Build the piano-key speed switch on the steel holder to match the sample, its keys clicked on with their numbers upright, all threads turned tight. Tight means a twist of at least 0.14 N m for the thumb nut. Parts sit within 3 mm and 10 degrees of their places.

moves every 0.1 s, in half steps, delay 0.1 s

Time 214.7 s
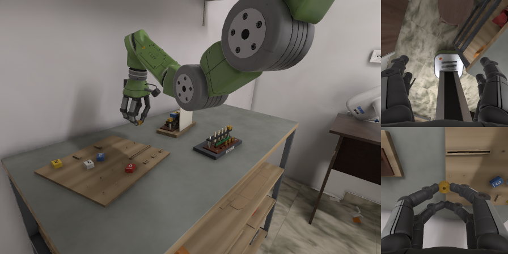C522 R461562422487599503479501402015t518484646i518515646m482506643r482494643e511520359 L436541268500600500517500598126t518574647i518426647m482426647r482574647e500505234

R584488473499412498500
R586488472501410497500
R588492472501410497500
R589494474499410498500
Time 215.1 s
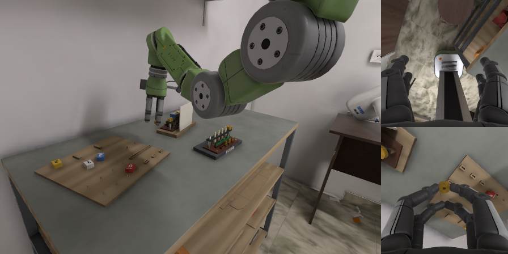C522 R479560416488599497540502408015t518484646i518515646m482506643r482494643e520522354 L436540268500600500517500598126t518574647i518426647m482426647r482574647e500505234

R589496474498410497500
R592496475499412498500
R595498476499412498500
R596498477499410498500
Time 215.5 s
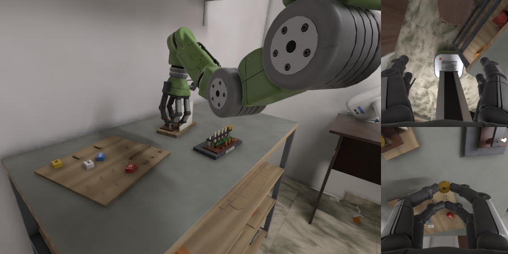C522 R497560412493599490586501449015t518484646i518515646m482506643r482494643e528518349 L436540268500600500517500598126t518574647i518426647m482426647r482574647e500505234

R597502479499410498500
R596504482499412498500
R595508483501414497500
R587510485501418497500
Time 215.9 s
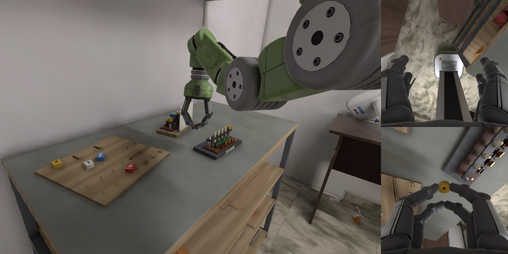C522 R514561409499599489600501501015t518484646i518515646m482506643r482494643e534513342 L436540268500600500517500598126t518574647i518426647m482426647r482574647e500505234

R570514488499436498500
R547514493499456498500
R526510496501478497500
Re501472497
